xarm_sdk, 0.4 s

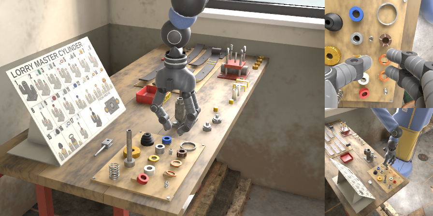R 761 83 114, -3 -2 -100, -94 35 2, 21, tips 0 -22 177, 15 21 178, -15 21 178. Base. Camera 775 1106 629, 2 -91 -41, -100 -3 2
arm.set_servo_cartesian([760.8, 83.4, 113.9, 178.9, -1.6, -110.4])
arm.set_gripper_position(117)
arm.move_thumb(0.0, -22.4, 176.8)
arm.move_index(15.2, 20.8, 178.0)
arm.move_middle(-15.2, 21.3, 177.8)
base.move(0.0, 0.0, 0.0)

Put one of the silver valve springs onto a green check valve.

arm.set_servo_cartesian([777.1, 176.6, 82.0, 179.8, -0.8, -110.3])
arm.set_gripper_position(119)
arm.move_thumb(0.0, -22.5, 176.8)
arm.move_index(15.2, 21.4, 177.9)
arm.move_middle(-15.2, 21.4, 177.7)
